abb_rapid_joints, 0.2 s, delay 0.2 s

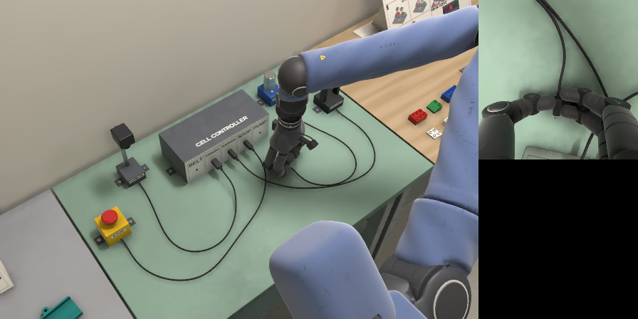R joints -41 125 37 127 -67 15 50, 593 -387 4, -1 1 -100, -21 98 1, 6, tips 0 -16 157, 15 12 159, -15 14 159. Torso joints 534. Base. Camera -29 246 1147, 49 -37 -79, -61 -79 -1
MoveAbsJ [-41.3,125.3,36.9,126.5,-66.6,15.1,50.4], vmax, fine, tool0;
g_MoveTo 6.1;
Set_thumb [0.0,-15.8,157.2];
Set_index [15.2,12.0,159.0];
Set_middle [-15.2,13.6,159.0];
Set_torso [533.9];
Set_base [0.0,0.0,0.0];

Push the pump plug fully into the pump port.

MoveAbsJ [-40.8,125.7,38.6,121.8,-66.7,19.5,50.1], vmax, fine, tool0;
g_MoveTo 0.0;
Set_thumb [0.0,-6.8,153.1];
Set_index [15.2,4.7,155.3];
Set_middle [-15.2,6.5,155.2];
